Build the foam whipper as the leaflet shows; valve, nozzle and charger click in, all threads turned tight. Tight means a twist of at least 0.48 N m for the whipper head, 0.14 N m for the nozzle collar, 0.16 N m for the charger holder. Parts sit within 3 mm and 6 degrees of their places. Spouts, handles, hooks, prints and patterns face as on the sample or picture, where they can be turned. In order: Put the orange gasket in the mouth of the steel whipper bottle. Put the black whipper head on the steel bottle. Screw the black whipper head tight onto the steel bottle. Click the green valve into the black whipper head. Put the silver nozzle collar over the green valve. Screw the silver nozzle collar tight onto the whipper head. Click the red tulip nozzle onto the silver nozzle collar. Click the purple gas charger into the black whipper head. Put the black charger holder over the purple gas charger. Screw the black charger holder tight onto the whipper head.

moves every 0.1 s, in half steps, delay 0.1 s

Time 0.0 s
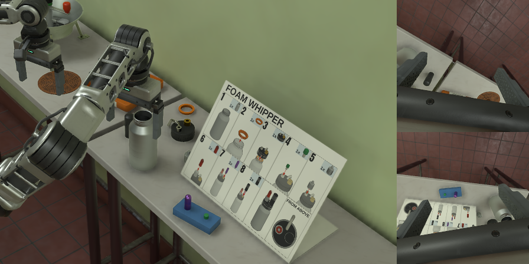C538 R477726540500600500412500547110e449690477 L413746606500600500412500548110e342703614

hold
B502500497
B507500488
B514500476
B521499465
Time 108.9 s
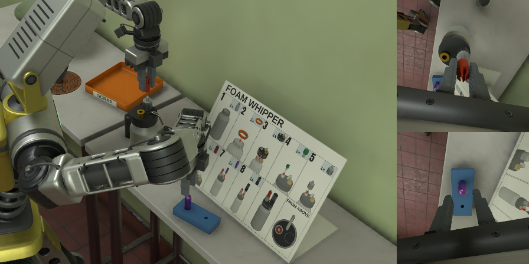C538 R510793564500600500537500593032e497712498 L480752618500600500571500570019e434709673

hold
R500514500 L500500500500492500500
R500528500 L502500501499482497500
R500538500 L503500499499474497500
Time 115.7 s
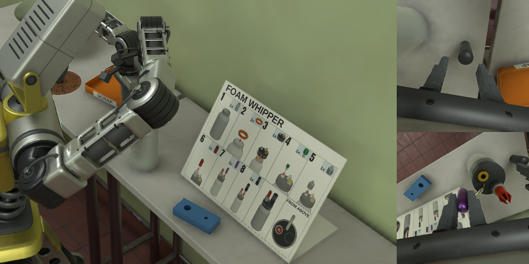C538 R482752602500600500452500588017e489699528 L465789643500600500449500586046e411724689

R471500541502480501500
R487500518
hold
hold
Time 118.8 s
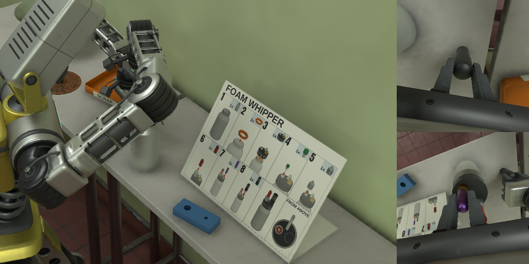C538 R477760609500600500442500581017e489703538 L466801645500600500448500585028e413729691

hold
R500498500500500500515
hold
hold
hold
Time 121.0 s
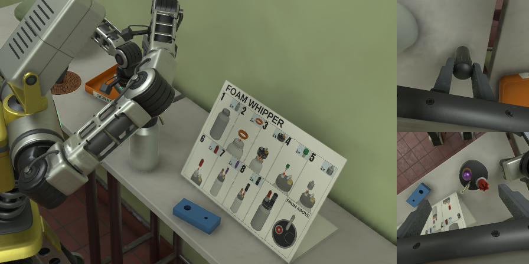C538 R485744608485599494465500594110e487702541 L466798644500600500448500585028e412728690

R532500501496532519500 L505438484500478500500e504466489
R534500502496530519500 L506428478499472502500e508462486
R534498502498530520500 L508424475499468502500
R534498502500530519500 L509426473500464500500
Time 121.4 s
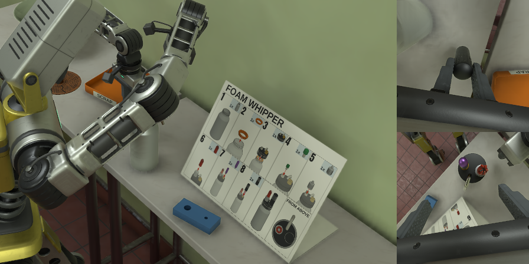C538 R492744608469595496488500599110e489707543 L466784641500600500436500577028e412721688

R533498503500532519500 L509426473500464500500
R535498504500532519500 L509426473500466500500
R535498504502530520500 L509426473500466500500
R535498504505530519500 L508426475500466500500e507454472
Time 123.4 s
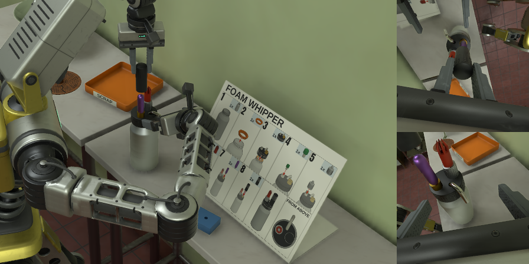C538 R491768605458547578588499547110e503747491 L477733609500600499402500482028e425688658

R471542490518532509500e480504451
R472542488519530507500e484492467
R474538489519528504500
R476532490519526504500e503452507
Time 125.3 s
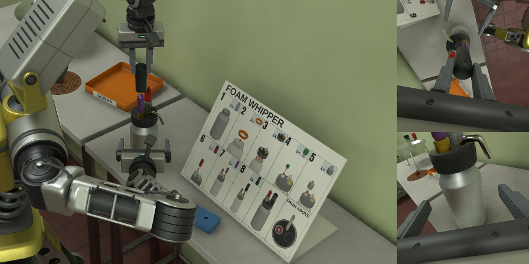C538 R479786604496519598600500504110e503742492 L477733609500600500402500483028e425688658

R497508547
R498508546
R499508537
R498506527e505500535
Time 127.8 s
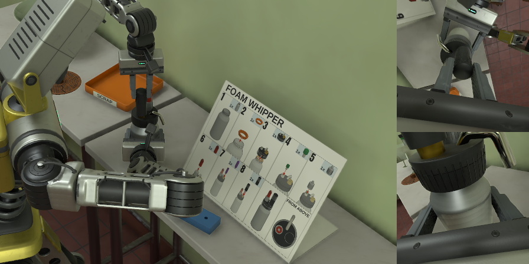C538 R478789617496519598600500504079e506742506 L477753609500600500402500483028e428692662

L500506500502546501500
L500506500501588498500
L501506503500608500500e519530518
L501506503500610500500
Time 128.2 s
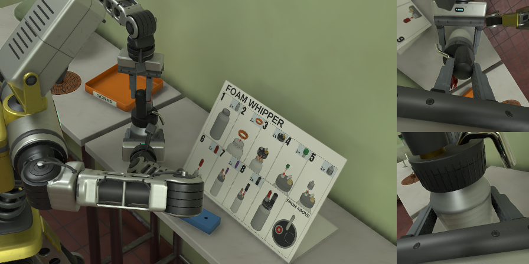C538 R478789617496519598600500504079e506743506 L477754609500600500404500527028e430696664

L500506500501610498500
L500506500500610500500e520530514
L502506501500612500500
L500506500500612500500
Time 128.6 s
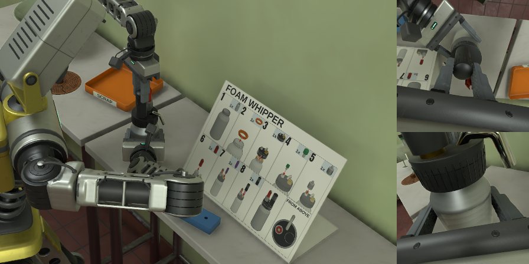C538 R478789617496519598600500504079e506743506 L477754609500600500454499589028e434702667

L500506500500610500500e517528510
L500506500500610500500
L500506500500612500500
L500506500499612502500e515528506
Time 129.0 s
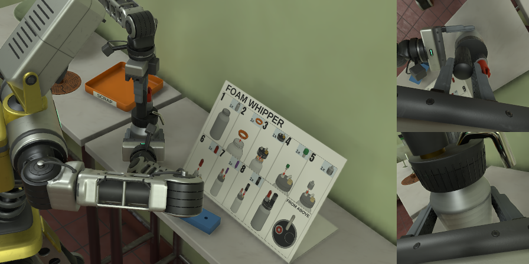C538 R478789617496519598600500504079e506743506 L477754609500600501535499594028e438708669

L500506500499610502500
L500506500500610500500
L500506500500612500500e517528503
L500506500499612502500
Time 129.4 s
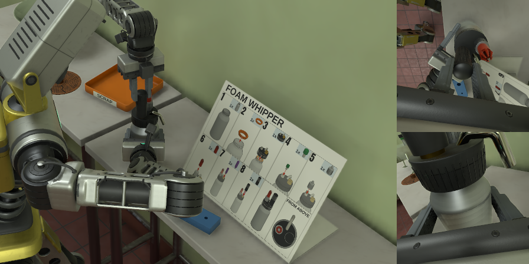C538 R478789617496519598600500504079e506742506 L477754609500600500596499527028e442715670

L500506500500610500500e509516501
L500506500500610500500e503504499
L500504500502612501500e503504499
L500504500502612501500e501500498
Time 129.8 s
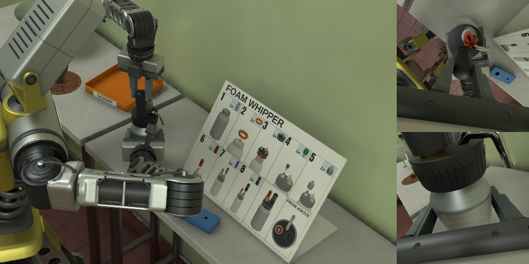C538 R478789617496519598600500504079e506743506 L477754609501600500585500447028e444717670

L500504500502610501500e503502499
L500504500502610501500e500498500
L500504500502612501500e501500498
L499502502502612501500e498498499
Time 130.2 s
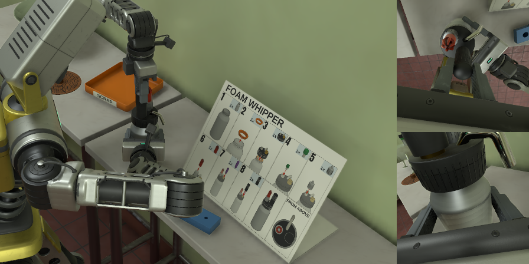C538 R478789617496519598600500504079e506743506 L477754609500600500528500404028e443717670

L499502502502610501500
L499502502502610501500e512518500
L500502500502610501500
L499500502502602501500
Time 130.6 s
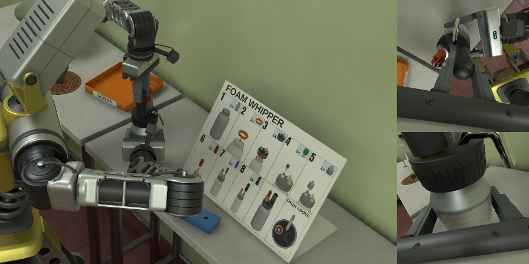C538 R478789617496519598600500504079e506743506 L477754609500600500438500421028e445720670

L499500502501564498500e505510499
hold
L500500500
L500500500502500501500
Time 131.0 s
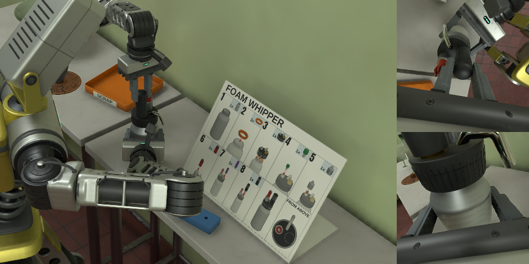C538 R478789617496519598600499504079e506742506 L477754609500600500419500441028e446722670

hold
hold
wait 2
L500500500501500498510
L500500500501500498507
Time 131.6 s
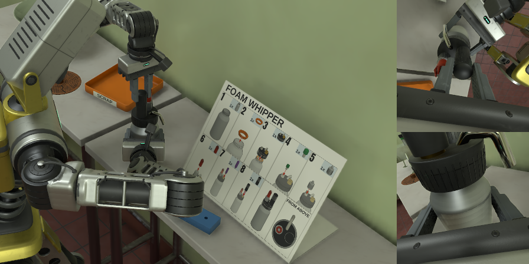C538 R478789617496519598600500504079e506742506 L477754609500600500419500442028e446722670

hold
L500500500502500501500
L500500500502476501500
L500500500500430500500
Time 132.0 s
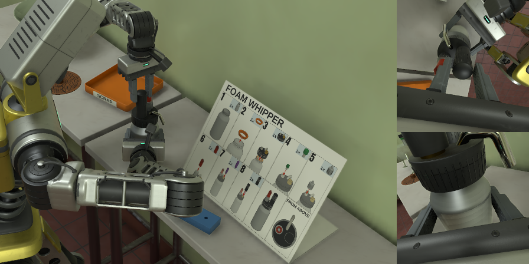C538 R478789617496519598600500504079e506742506 L477754609500600500420500440035e446722670

L500500500500400500500e487478502
L500500500500392500500
L500500500500390500500e483472501
L500500500500390500500
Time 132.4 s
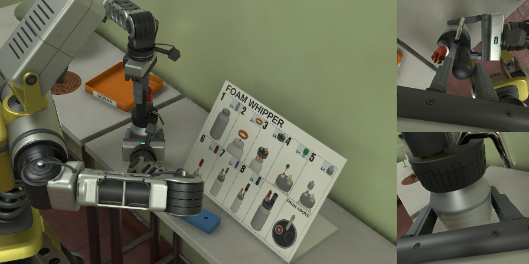C538 R478789617496519598600500504079e506742506 L477754609499600500492500400035e443716670

L500500500501390498500
L500500500501392498500e482474499
L500500500500392500500
L500500500500390500500e481472496
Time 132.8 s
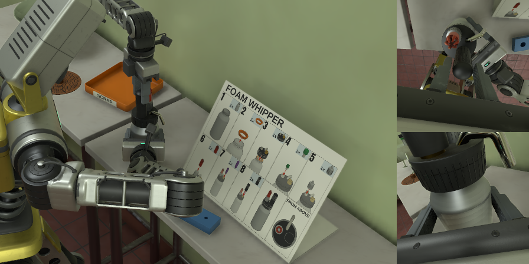C538 R478789617496519598600500504079e506743506 L477754609500600501560500420035e441712670

L500500500500390500500
L500500500500390500500
L500500500500390500500e482470491
L500500500501392498500
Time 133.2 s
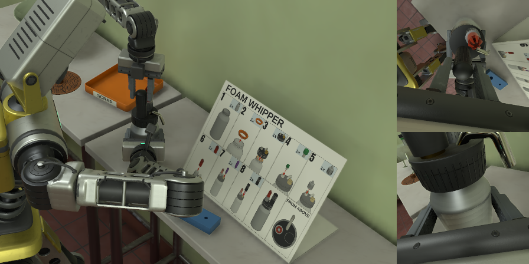C538 R478789617496519598600500504079e506743506 L477754609500600500600501491035e437707669

L498498499501392498500
L500500500500390500500e481470489
L500500500500390500500
L500500500500390500500e479470485
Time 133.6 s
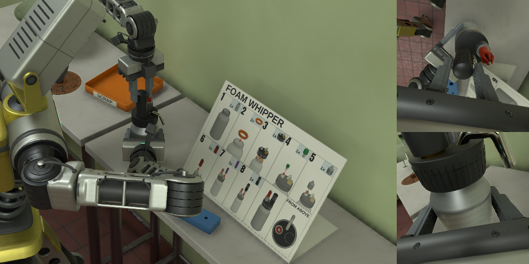C538 R478789617496519598600500504079e506742506 L477754609500600501573500568035e433700666

L500500500500392500500
L500498500500392500500e478470482
L500500500499390497500
L500500500501390498500
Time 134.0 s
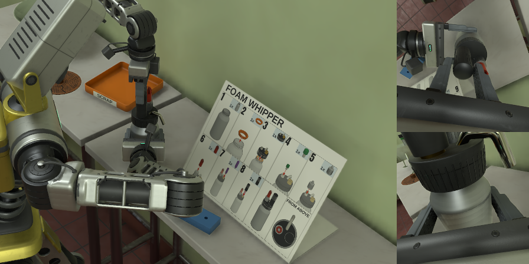C538 R478789617496519598600500504079e506742506 L477754609500600500499500600035e429693662

L500500500500392500500
L500500500500392500500e494494494
L500500500500416500500
L500500500500458500500e501502503
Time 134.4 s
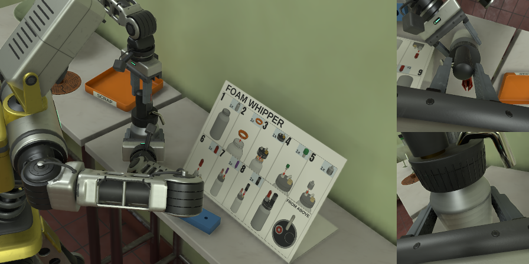C538 R478789617496519598600500504079e506743506 L477754609500600501427499569035e426689659

hold
hold
L500500500500502500486
hold
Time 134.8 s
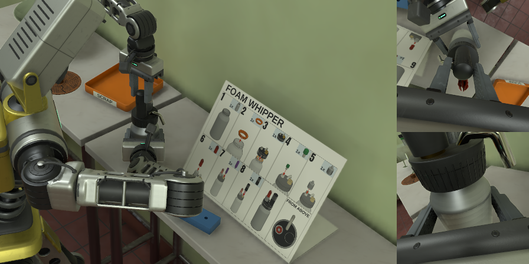C538 R478789617496519598600500504079e506743506 L477754609500600501420499561035e426690659

hold
hold
L500500500500522500492
L500500500500564500500
L500500500500592500500e517526522
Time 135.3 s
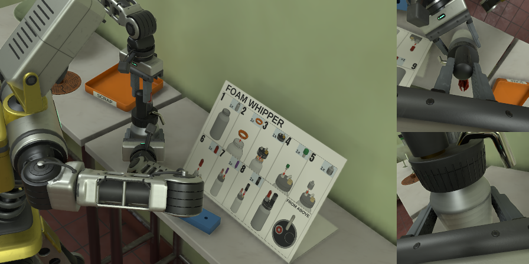C538 R478789617496519598600500504079e506743506 L477754609500600501430500571028e428692661

L500500500500600500500
L500500500500602500500e518526517
L500500500499602502500
L500500500500602500500e518526513
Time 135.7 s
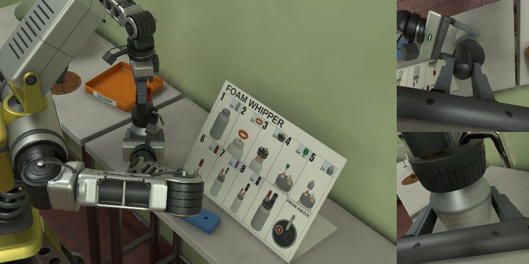C538 R478789617496519598600500504079e506742506 L477754609500600500489500599028e431696664

L500500500500602500500
L500500500500602500500
L500500500500600500500e516524507
L500500500502600501500
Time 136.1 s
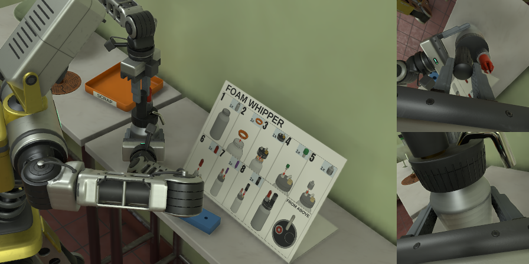C538 R478789617496519598600500504079e506742506 L477754609500600500569500572028e435704668

L500500500502602501500
L500500500502602501500e516524505
L500500500500602500500
L500500500502602501500e514520504
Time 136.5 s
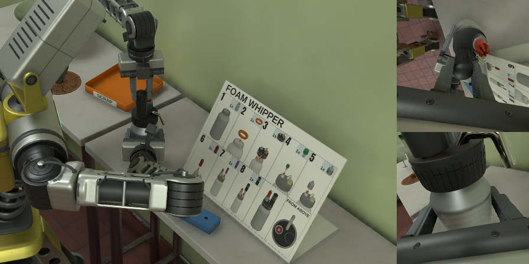C538 R478789617496519598600500504079e506743506 L477754609500600500599500513028e438708669

L500500500502602501500
L498500499502602501500
L498500499500602500500e513522501
L500500500502602501500
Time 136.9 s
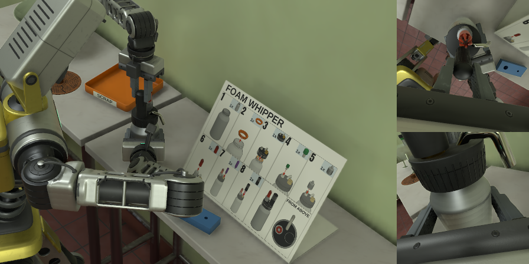C538 R478789617496519598600500504079e506743506 L477754609500600500580500440028e442714670

L500500500502602501500e512518500
L500500500502600501500e503502499
L498500499500600500500e500500500
L498500499500602500500e498496499
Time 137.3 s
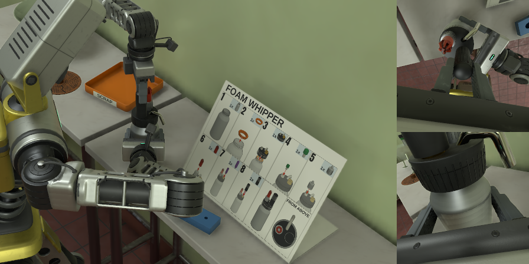C538 R478789617496519598600500504079e506743506 L477754609500600500516500401028e444717670

L500500500502602501500e501498498
L500500500500602500500
L500500500500602500500e512520500
L500500500500578500500
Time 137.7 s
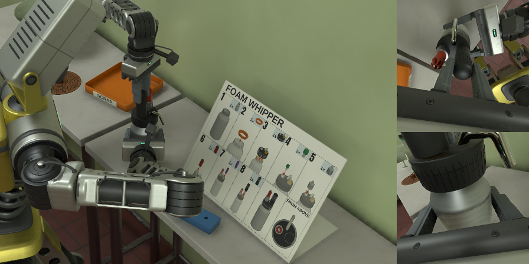C538 R478789617496519598600500504079e506742506 L477754609500600500442500418028e444718670

L500500500500538500500
hold
hold
L500500500501500498510
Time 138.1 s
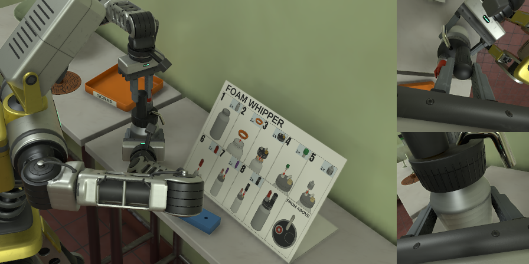C538 R478789617496519598600500504079e506742506 L477754609500600500417500444028e446721670

L500500500501500498507
hold
hold
L500500500500492500500
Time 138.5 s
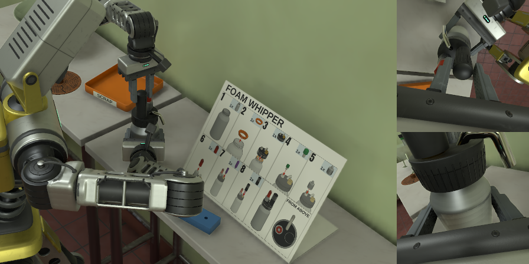C538 R478789617496519598600500504079e506742506 L477754609500600500417500444035e445720670

L500500500500452500500
L500500500500412500500e488478500
L500500500500394500500
L500500500500390500500e484474500
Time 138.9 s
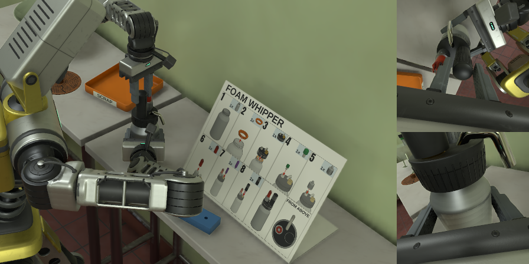C538 R478789617496519598600500504079e506742506 L477755609500600500441500419035e444718670

L500500500500390500500
L500498500500392500500e482472499
L498500499500392500500
L500500500501390498500
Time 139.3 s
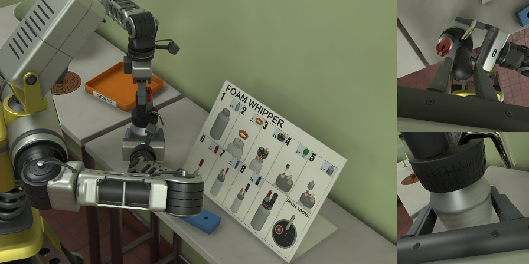C538 R478789617496519598600500504079e506742506 L477755609500600500520500402035e441712670

L500500500500390500500e482472494
L500500500500390500500
L500498500500390500500
L500500500501392498500e482472491
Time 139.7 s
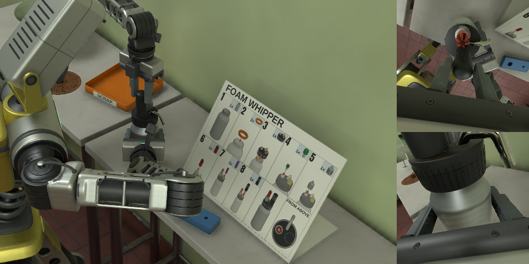C538 R478789617496519598600500504079e506742506 L477755609500600500586500449035e437707669

L500500500501392498500
L498500499500390500500e481470489
L500500500498390499500
L500500500500392500500e479468485
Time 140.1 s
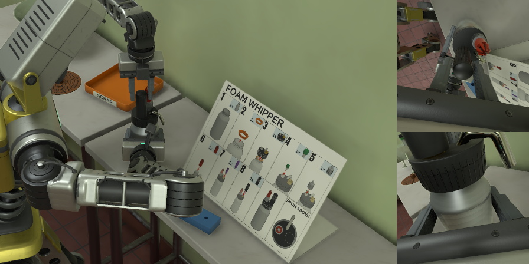C538 R478789617496519598600500504079e506742506 L477755609500600501596500529035e434701666

L500500500500392500500
L500498500500390500500e479470481
L500500500500390500500
L500500500500390500500e479468476
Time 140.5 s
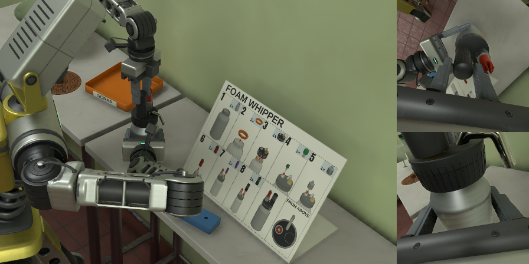C538 R478789617496519598600500504079e506742506 L477755609500600500543500590035e429694663

L500500500500390500500e482476483
L500498500501398498500
L500500500500438500500e496494495
L500500500500480500500
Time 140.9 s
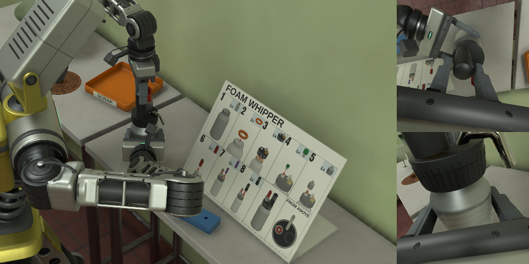C538 R478789617496519598600500504079e506742506 L477754609500600500463500593035e426689658

hold
L500500500500500500486
hold
hold
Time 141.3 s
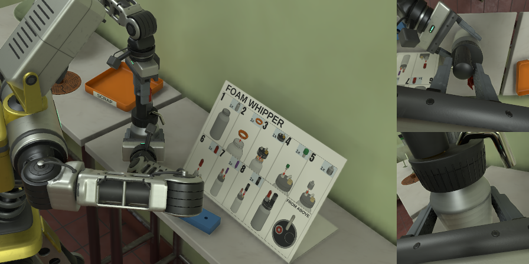C538 R478789617496519598600500504079e506742506 L477754609500600500455500589029e426689658

hold
L498500499500508500492
L498500499500546500500
L500500500500588500500e517526522
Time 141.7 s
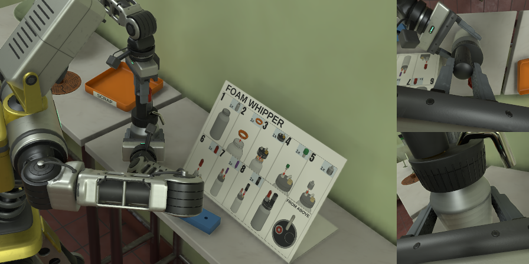C538 R478789617496519598600500504079e506742506 L477754609500600501461500592028e426689659

L500500500500606500500
L500500500500608500500e520530521
L500500500500610500500
L500500500500610500500e520530517
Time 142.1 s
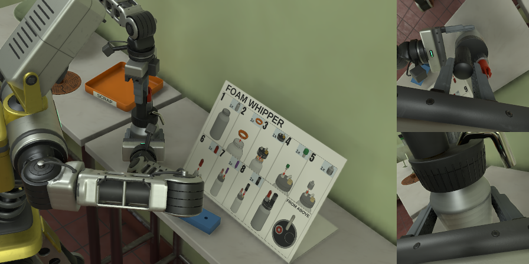C538 R478789617496519598600500504079e506742506 L477755609500600500538500592028e430695664

L500500500500610500500
L500500500500610500500e518528513
L500500500500608500500
L500500500500608500500e515526509
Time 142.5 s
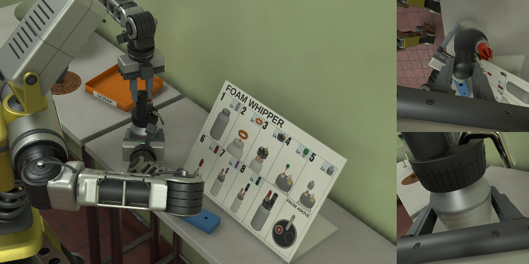C538 R478789617496519598600500504079e506742506 L477755609500600500594500533028e434702667

L500500500502610501500
L500500500502610501500e518526506
L500500500500610500500
L499500502500610500500e516524505
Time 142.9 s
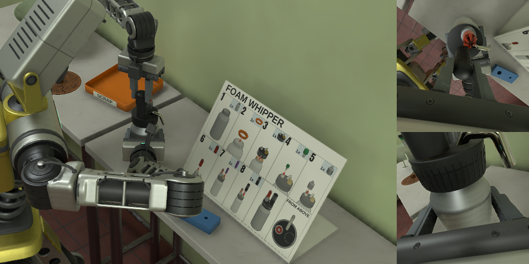C538 R478789617496519598600500504079e506743506 L477755609500600500588500453028e438708669

L500500500502610501500
L500500500502608501500
L500500500500608500500e513524501
L500500500500610500500
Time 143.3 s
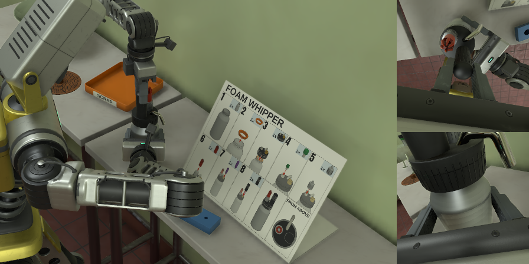C538 R478789617496519598600500504079e506742506 L477755609500600500514500401028e442716670

L500500500500610500500e514522499
L500500500502610501500
L500500500501610498500
L500500500500602500500e510520499
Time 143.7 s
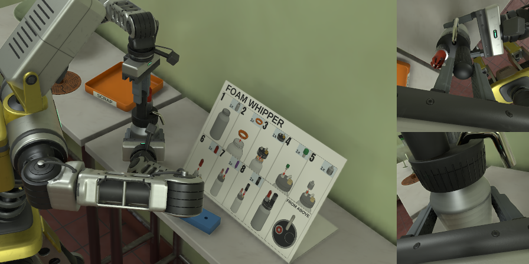C538 R478789617496519598600500504079e506743506 L477755609500600500444500417028e445720670

L500500500500562500500
L500500500501522498500
hold
hold
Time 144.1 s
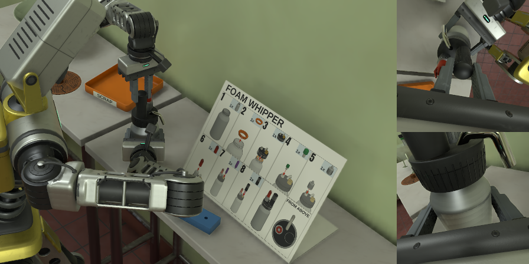C538 R478789617496519598600500504079e506743506 L477755609500600500417500444028e446723670

L500500500500500500510
L500500500500500500507
hold
hold
